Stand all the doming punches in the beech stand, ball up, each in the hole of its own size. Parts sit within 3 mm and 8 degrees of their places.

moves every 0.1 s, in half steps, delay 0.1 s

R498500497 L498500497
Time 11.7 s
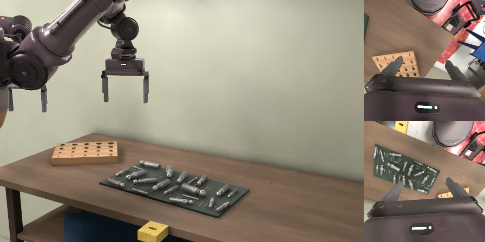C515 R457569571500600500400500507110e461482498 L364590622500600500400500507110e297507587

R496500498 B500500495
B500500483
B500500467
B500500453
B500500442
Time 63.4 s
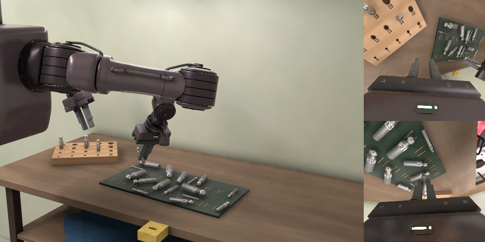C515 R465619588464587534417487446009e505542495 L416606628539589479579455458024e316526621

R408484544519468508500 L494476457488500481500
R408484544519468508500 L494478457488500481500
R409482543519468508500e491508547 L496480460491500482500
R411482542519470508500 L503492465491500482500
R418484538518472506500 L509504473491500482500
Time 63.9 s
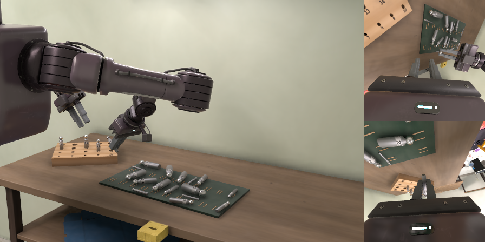C515 R440614601447577535439493421009e503547509 L415599616555579471569438463024e303530617

R438490528512480506500 L509510483492500486500
R462494517508488504500 L508510491495500491500
R482498506504494502500 L505506496
R493498501 L500502497
hold
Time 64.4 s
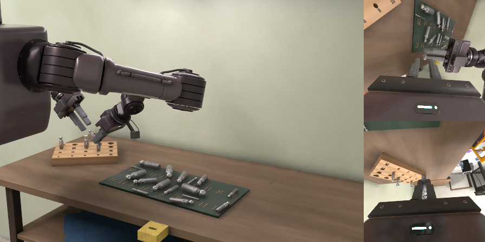C515 R426612608438571533453500412009e500549519 L418601612563571467562429467024e300534616

hold
hold
hold
R497502500
R498502501
hold
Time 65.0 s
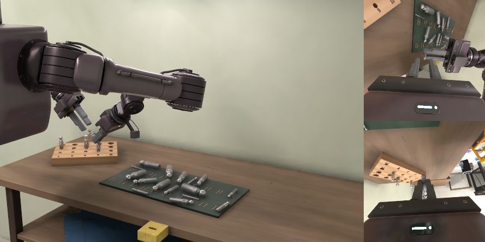C515 R426611608438571533453500412009e499549519 L418601612563571467562429467024e300534616

hold
hold
L503508498
L511516494
L520526490
L526532488
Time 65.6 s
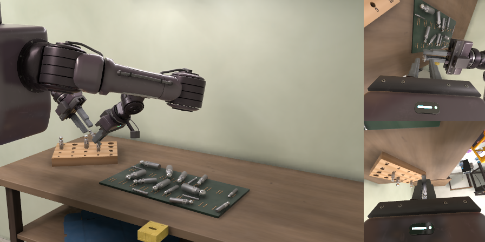C515 R426611608438571533453500412009e499549519 L420603611563571467562429467024e302534617

L523530487
L514520492500502500500
L504510495
hold
hold
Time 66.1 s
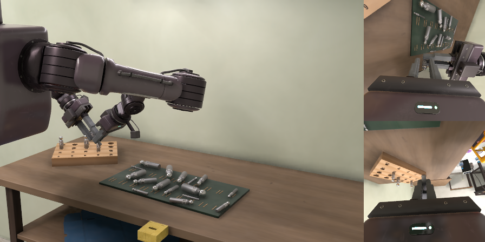C515 R426611608438571533453500412009e499549519 L425608609562571466562429466024e308537619

L496500501500498500476
hold
hold
hold
hold
